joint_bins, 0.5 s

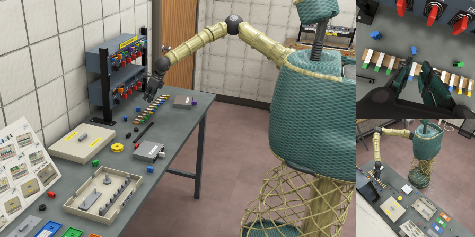R joints 112 29 54 91 -90 -54 62, 901 -119 977, 37 0 -93, 1 -100 0, 24. Torso joints 672. Base. Camera 84 1638 1851, 30 -83 -46, -93 -35 4

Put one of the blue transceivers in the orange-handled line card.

131 134 121 153 116 130 149 55 127 128 128 128
